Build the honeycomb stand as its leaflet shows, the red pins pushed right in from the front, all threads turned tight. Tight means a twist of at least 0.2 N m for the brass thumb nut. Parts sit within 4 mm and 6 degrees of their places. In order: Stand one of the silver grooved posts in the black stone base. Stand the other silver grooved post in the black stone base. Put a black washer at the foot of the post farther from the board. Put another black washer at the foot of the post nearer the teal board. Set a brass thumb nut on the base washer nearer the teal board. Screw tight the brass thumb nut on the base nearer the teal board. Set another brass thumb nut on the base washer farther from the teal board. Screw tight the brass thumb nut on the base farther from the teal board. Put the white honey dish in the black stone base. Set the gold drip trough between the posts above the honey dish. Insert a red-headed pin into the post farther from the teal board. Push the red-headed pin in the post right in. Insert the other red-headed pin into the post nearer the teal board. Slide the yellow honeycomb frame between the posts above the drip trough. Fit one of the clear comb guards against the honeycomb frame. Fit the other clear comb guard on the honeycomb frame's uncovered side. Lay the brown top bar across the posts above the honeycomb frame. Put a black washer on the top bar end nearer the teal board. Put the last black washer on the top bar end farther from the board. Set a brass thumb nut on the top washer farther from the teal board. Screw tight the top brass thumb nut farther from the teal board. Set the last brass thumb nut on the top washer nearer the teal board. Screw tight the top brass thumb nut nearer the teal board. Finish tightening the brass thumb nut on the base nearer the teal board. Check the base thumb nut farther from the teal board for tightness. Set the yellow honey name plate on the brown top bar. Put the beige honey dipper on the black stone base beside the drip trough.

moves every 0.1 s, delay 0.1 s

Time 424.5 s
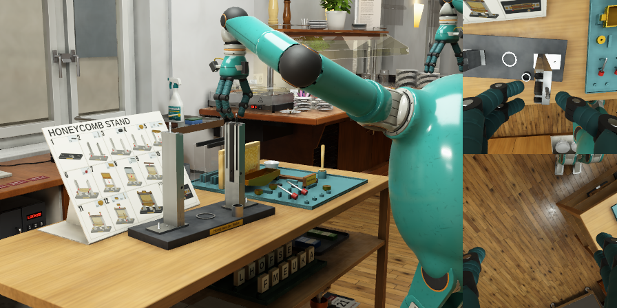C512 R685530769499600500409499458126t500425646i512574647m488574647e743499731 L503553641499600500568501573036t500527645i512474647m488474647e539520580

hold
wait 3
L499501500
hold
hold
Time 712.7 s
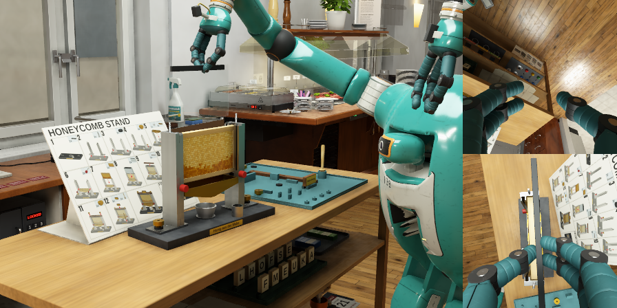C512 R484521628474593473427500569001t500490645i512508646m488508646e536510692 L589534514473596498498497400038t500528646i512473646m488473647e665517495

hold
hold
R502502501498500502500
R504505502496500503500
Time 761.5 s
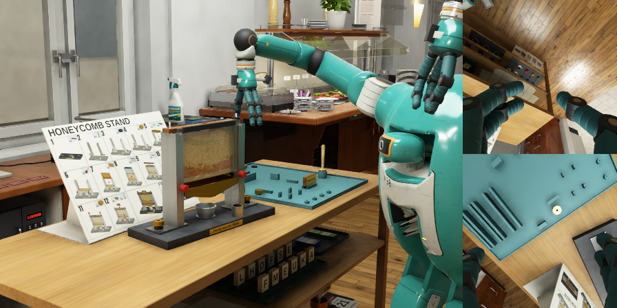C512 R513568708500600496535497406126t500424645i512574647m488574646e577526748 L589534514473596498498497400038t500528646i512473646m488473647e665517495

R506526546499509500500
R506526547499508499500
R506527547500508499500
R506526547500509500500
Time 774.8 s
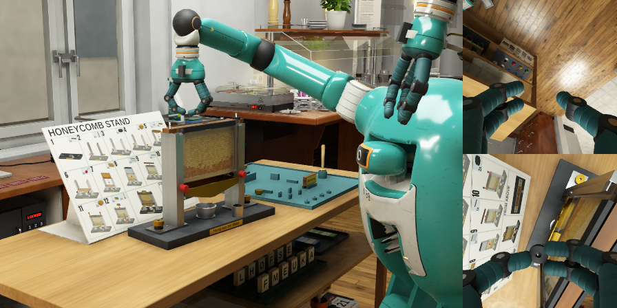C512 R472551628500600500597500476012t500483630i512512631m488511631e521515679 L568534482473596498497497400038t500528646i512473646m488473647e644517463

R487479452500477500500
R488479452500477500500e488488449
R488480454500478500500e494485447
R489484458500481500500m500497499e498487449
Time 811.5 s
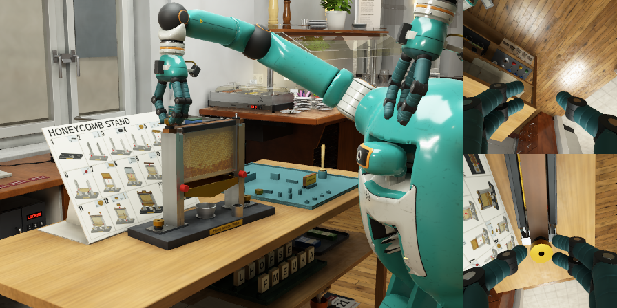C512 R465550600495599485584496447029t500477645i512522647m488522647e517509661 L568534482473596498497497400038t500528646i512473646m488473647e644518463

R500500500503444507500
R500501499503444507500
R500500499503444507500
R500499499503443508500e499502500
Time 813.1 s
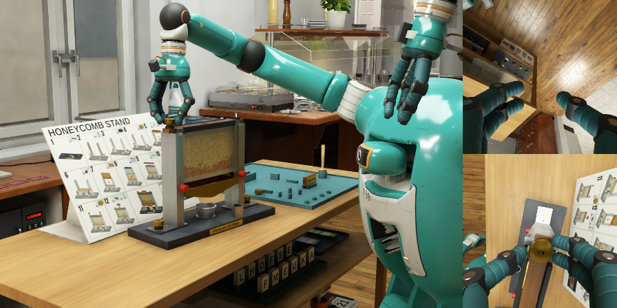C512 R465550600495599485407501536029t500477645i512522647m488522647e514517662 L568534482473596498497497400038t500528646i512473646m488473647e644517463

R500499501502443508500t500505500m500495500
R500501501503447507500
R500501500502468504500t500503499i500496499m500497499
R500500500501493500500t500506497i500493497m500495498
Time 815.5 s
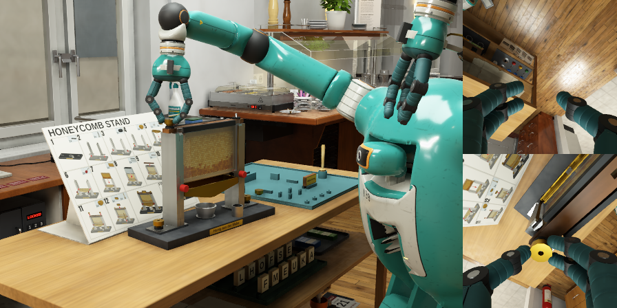C512 R465550600495599486600504491018t500482645i512517646m488517646e517510661 L568534482473596498497497400038t500528646i512473646m488473647e644518463

R501500501497556493500
R501500501497556493500
R501500501497557492500e504492499
R501500500498557492500t500503499m500497499
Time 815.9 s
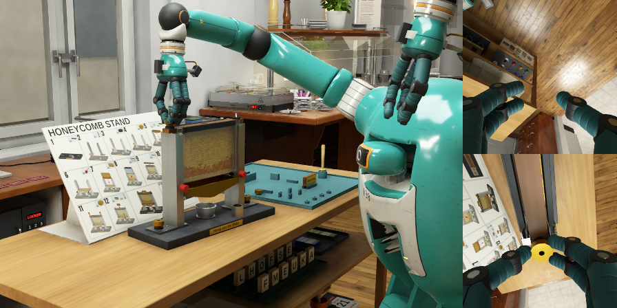C512 R465550600495599485550489414018t500482644i512517647m488518646e519507661 L568534482473596498497497400038t500528646i512473646m488473647e644518463

R501500500498556493500t500501500i500499500m500499500
R501499500497552494500t500499500i500501500m500501500
R501500500498533496500t500497500i500502500m500502500
R500500500t500496500i500503500m500503500
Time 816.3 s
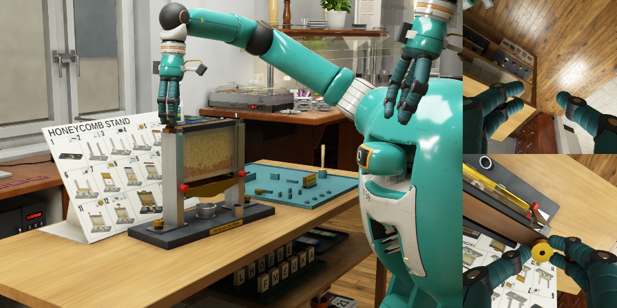C512 R465550600495599485473484405020t500481645i512518647m488519647e520504661 L568534482473596498497497400038t500528646i512473646m488473647e644518463

hold
Rt500499500i500502500
R500500500500496500500t500499500i500502499
R500500500501476503500m500501500
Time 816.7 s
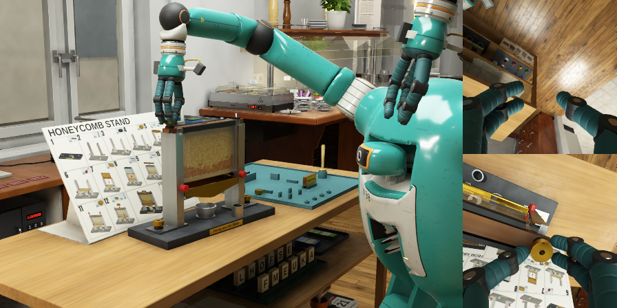C512 R465550600495599485470485406026t500478645i512521647m488521647e520504661 L568534482473596498497497400038t500528646i512473646m488473647e644518463

R499501500502455506500t500498501
R499501500503446507500i500501500
R499500500503444507500e498504500
R499500500502444507500
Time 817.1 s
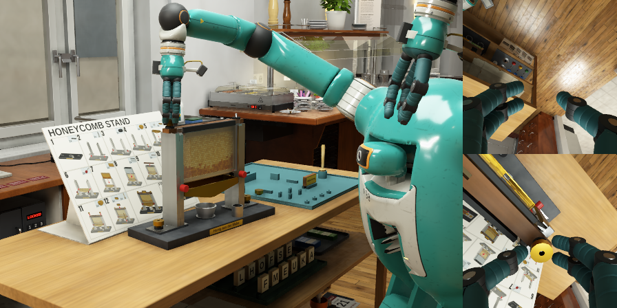C512 R465550600495599485525487404028t500477645i512522646m488522647e518507661 L568534482473596498497497400038t500528646i512473646m488473647e644518463

R500500499502444507500
R500501499503444508500
R499500499503444508500
R500500500503444507500
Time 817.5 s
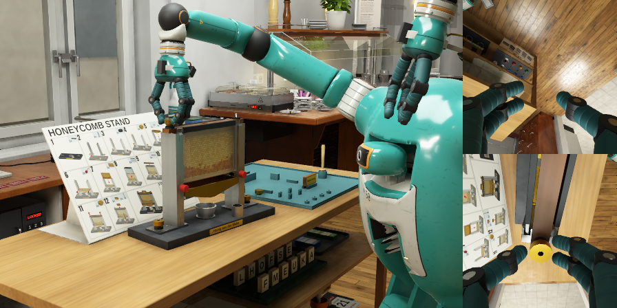C512 R465550600495599485594500466029t500476646i512522646m488522647e517510661 L568534482473596498497497400038t500528646i512473646m488473647e644518463

R500499499503444507500e499502499
R500499499503444507500
R500499499502444507500
R500501500502444507500
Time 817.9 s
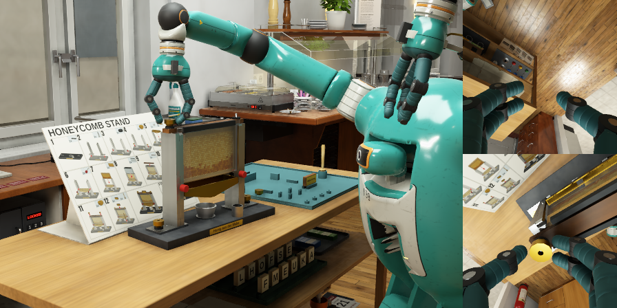C512 R465550600495599486587511548029t500476646i512522646m488522647e516512661 L568534482473596498497497400038t500528646i512473646m488473647e644517463

R500501500502444508500
R501500500503444508500
R501500500503444507500e499501499
R501500499503443507500
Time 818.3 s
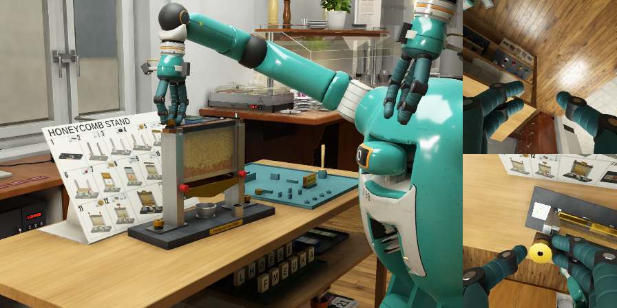C512 R465550600495599485520515597029t500476646i512522646m488522647e515514662 L568534482473596498497497400038t500528646i512473646m488473647e644517463

R501500499503444508500
R501500500502444508500
R501500501502444507500
R500500501503444507500
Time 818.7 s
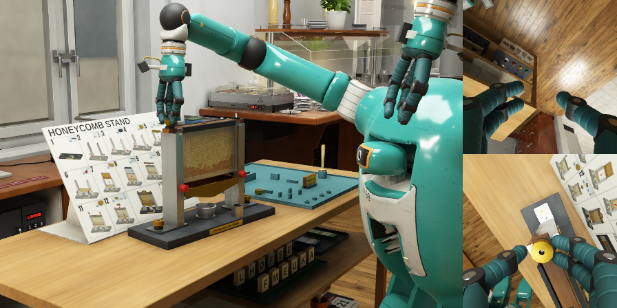C512 R465550599495599485447510584029t500476646i512522646m488522647e514515662 L568534482473596498497497400038t500528646i512473646m488473647e644517463

R500500500503444507500
R500500500503444507500e499502499
R500501501503444508500t500505500i500497500m500495500
R500500501502443508500i500496500
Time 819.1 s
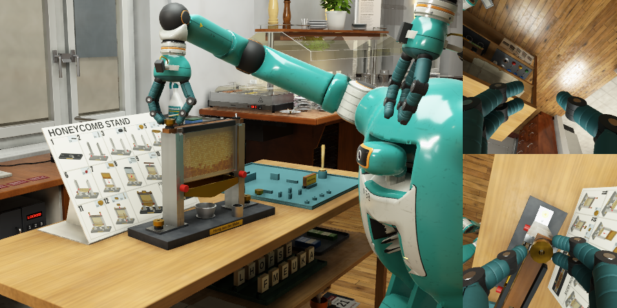C512 R465550600495599485400496505029t500476646i512522646m488522647e513517662 L568534482473596498497497400038t500528646i512473646m488473647e644517463

R500500501502447506500t500505500i500496500
R500500500502468504500t500502499i500499500m500498499
R500500500501493501500t500506498i500496499m500495498
R500500500499522497500t500510496i500493498m500492497
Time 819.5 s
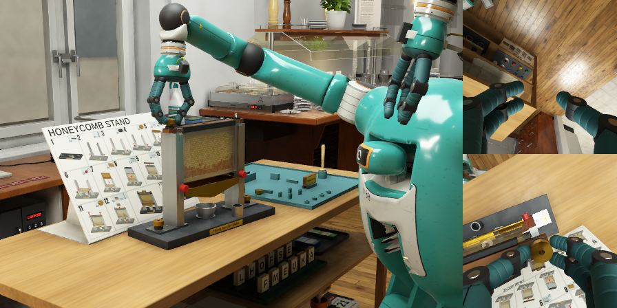C512 R465550600495599485415488448020t500481645i512519646m488518647e513519662 L568534482473596498497497400038t500528646i512473646m488473647e644517463

R500500499498545494500t500509497m500493498e502494499
R500499499497554493500t500507498i500495499m500495499
R500499499497556493500t500506498i500496499
R500499499497556493500i500497499m500496499
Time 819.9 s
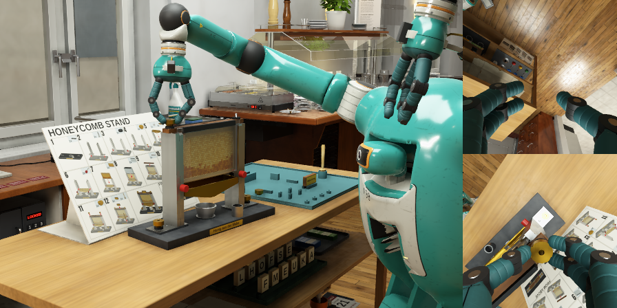C512 R465550600495599485400495500018t500482645i512518646m488516646e513517662 L568534482473596498497497400038t500528646i512473646m488473647e644517463

R500500499497556493500t500506498
R500500500497556492500t500505498i500498499m500497499e502493499
R500500500497556492500
R499500500497557493500
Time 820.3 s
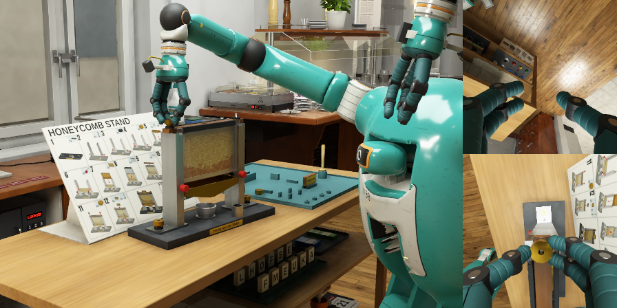C512 R465550600495599485434508575018t500482645i512518646m488516646e514515662 L568534482473596498497497400038t500528646i512473646m488473647e644517463

R499500500497557493500
R499500500497556492500t500506498
R499500500497556492500
R499500500497556493500t500507498i500497500m500496499e503494500
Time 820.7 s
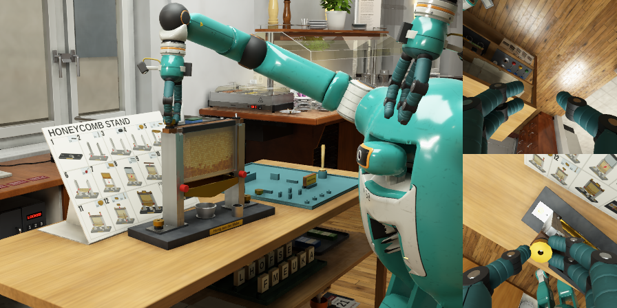C512 R465550599495599485525516596019t500481645i512518646m488516646e515514662 L568534482473596498497497400038t500528646i512473646m488473647e644517463

R500499501497556493500
R500499501497556492500
R500500501497557492500t500506498i500497499m500497499
R500500501498557493500t500505498i500498499e504492499
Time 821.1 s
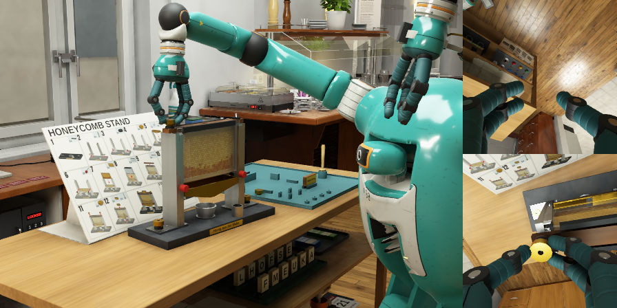C512 R465550600495599485590511543018t500482646i512518646m488516646e516511662 L568534482473596498497497400038t500528646i512473647m488473647e644517463

R500500501498556493500t500504498i500499499m500498499
R500500501497556493500i500499500
R501500501497556492500m500498500
R501500501497556492500t500505498i500497499m500497499
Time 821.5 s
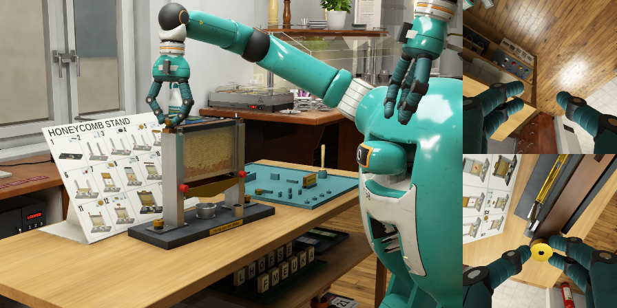C512 R465550600495599486595501470019t500482645i512518646m488517646e517509661 L568534482473596498497497400038t500528646i512473646m488473647e644517463

R501500501497556493500t500507498i500495499m500495499
R502500501497556493500i500495498m500494498e505491501
R502500500497556492500t500504499i500497499m500496499
R501500500497556492500t500501500i500499500m500499500
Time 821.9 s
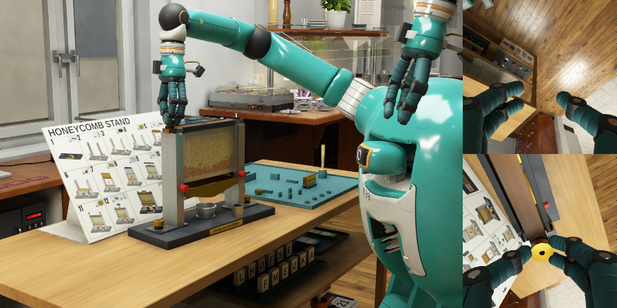C512 R465551600495599485530487405018t500483645i512518646m488517647e519506661 L568534482473596498497497400038t500528646i512473646m488473647e644518463

R501499500498553493500t500499500i500501500m500501500
R501500500499533496500t500497500i500502500m500502500
Rt500496500i500503500m500503500
R500500500i500503500
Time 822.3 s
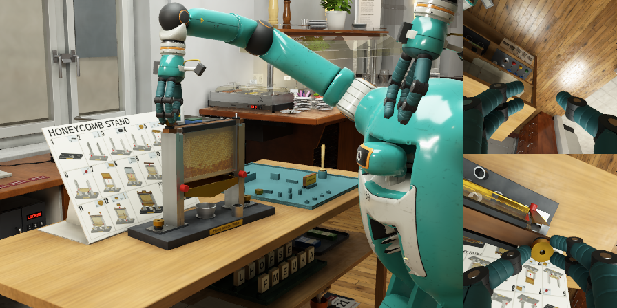C512 R465550600495599486469485406022t500481645i512520647m488519647e520504661 L568534482473596498497497400038t500528646i512473646m488473647e644518463

R500500500500500500500i500502500
Rt500499500m500502500
R500500500500496501500t500498501
R499500500501476503500
